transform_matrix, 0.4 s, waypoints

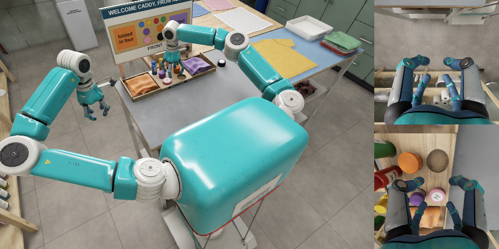R 595 -100 75, 0 0 -100, -71 71 0, 66, tips 0 -40 123, 39 0 123, 0 40 123, -39 0 123. L 421 317 158, -1 -1 -100, -72 -70 1, 40, tips 0 27 123, 27 0 123, 0 -27 123, -27 0 123. Base. Camera -200 326 747, 52 -35 -78, -53 -85 2
right matrix: -0.707 -0.707 0.003 0.595 -0.707 0.707 0.002 -0.100 -0.004 -0.001 -1.000 0.075; gripper: 0.066; thumb: 0.000 -0.040 0.123; index: 0.039 0.000 0.123; middle: 0.000 0.040 0.123; ring: -0.039 0.000 0.123
left matrix: 0.698 -0.716 -0.009 0.421 -0.716 -0.698 -0.010 0.317 0.001 0.014 -1.000 0.158; gripper: 0.040; thumb: 0.000 0.027 0.123; index: 0.027 0.000 0.123; middle: 0.000 -0.027 0.123; ring: -0.027 0.000 0.123
base: 0.000 0.000 0.000

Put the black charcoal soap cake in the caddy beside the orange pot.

right matrix: -0.706 -0.708 0.001 0.592 -0.708 0.706 0.003 -0.267 -0.003 0.001 -1.000 0.078; gripper: 0.068; thumb: 0.000 -0.041 0.123; index: 0.040 0.000 0.123; ring: -0.040 0.000 0.123
left matrix: 0.698 -0.716 -0.009 0.420 -0.716 -0.698 -0.010 0.317 0.000 0.013 -1.000 0.158
